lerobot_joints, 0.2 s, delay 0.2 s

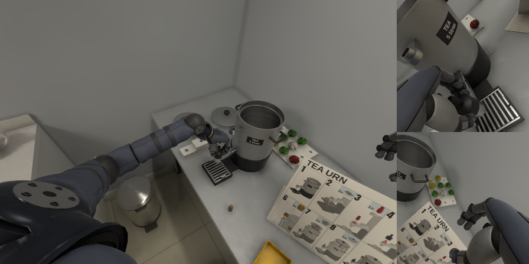R joints 111 59 -95 122 -104 73 -124, 501 -200 452, 0 0 -100, 98 18 0, 41, tips 15 19 124, 23 75 126, 6 74 126, -10 40 66, -22 39 60. L joints 30 37 -36 93 48 -62 -4, 571 202 158, -1 1 -100, -83 56 1, 29, tips 16 -24 124, 24 -68 125, 6 -68 125, -10 -41 58, -21 -40 53. Torso joints 799. Base. Camera 120 41 763, 61 35 -71, 50 -87 0
{"right_j1.pos": 110.8, "right_j2.pos": 59.4, "right_j3.pos": -95.3, "right_j4.pos": 122.1, "right_j5.pos": -104.3, "right_j6.pos": 73.0, "right_j7.pos": -124.3, "right_grip.pos": 42, "right_thumb_x.pos": 14.7, "right_thumb_y.pos": 19.2, "right_thumb_z.pos": 124.3, "right_index_x.pos": 23.3, "right_index_y.pos": 75.1, "right_index_z.pos": 125.5, "right_middle_x.pos": 5.9, "right_middle_y.pos": 74.5, "right_middle_z.pos": 125.7, "right_ring_x.pos": -9.8, "right_ring_y.pos": 40.0, "right_ring_z.pos": 65.9, "right_little_x.pos": -21.5, "right_little_y.pos": 39.1, "right_little_z.pos": 59.6, "left_j1.pos": 30.3, "left_j2.pos": 37.0, "left_j3.pos": -36.0, "left_j4.pos": 93.1, "left_j5.pos": 48.5, "left_j6.pos": -61.8, "left_j7.pos": -4.1, "left_grip.pos": 30, "left_thumb_x.pos": 15.6, "left_thumb_y.pos": -24.3, "left_thumb_z.pos": 124.3, "left_index_x.pos": 23.6, "left_index_y.pos": -68.0, "left_index_z.pos": 125.4, "left_middle_x.pos": 6.3, "left_middle_y.pos": -68.2, "left_middle_z.pos": 125.1, "left_ring_x.pos": -9.8, "left_ring_y.pos": -40.8, "left_ring_z.pos": 57.8, "left_little_x.pos": -21.3, "left_little_y.pos": -40.4, "left_little_z.pos": 52.8, "t1.pos": 799.4, "forward.pos": 0.0, "left.pos": 0.0, "turn_left.pos": 0.0}

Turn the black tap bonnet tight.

{"right_j1.pos": 110.9, "right_j2.pos": 59.4, "right_j3.pos": -95.2, "right_j4.pos": 122.1, "right_j5.pos": -104.3, "right_j6.pos": 73.0, "right_j7.pos": -124.3, "right_grip.pos": 42, "right_thumb_x.pos": 14.9, "right_thumb_y.pos": 19.2, "right_thumb_z.pos": 124.3, "right_index_x.pos": 23.3, "right_index_y.pos": 75.1, "right_index_z.pos": 125.5, "right_middle_x.pos": 5.8, "right_middle_y.pos": 74.5, "right_middle_z.pos": 125.7, "right_ring_x.pos": -9.8, "right_ring_y.pos": 40.0, "right_ring_z.pos": 66.1, "right_little_x.pos": -21.4, "right_little_y.pos": 39.0, "right_little_z.pos": 60.1, "left_j1.pos": 37.4, "left_j2.pos": 37.1, "left_j3.pos": -39.1, "left_j4.pos": 81.1, "left_j5.pos": 73.5, "left_j6.pos": -65.4, "left_j7.pos": -42.8, "left_grip.pos": 15, "left_thumb_x.pos": 15.3, "left_thumb_y.pos": -37.1, "left_thumb_z.pos": 121.3, "left_index_x.pos": 22.7, "left_index_y.pos": -61.3, "left_index_z.pos": 123.9, "left_middle_x.pos": 6.3, "left_middle_y.pos": -61.2, "left_middle_z.pos": 122.9, "left_ring_x.pos": -10.6, "left_ring_y.pos": -42.0, "left_ring_z.pos": 56.4, "left_little_x.pos": -21.0, "left_little_y.pos": -41.0, "left_little_z.pos": 51.9, "t1.pos": 799.3, "forward.pos": 0.1, "left.pos": 0.0, "turn_left.pos": 0.0}
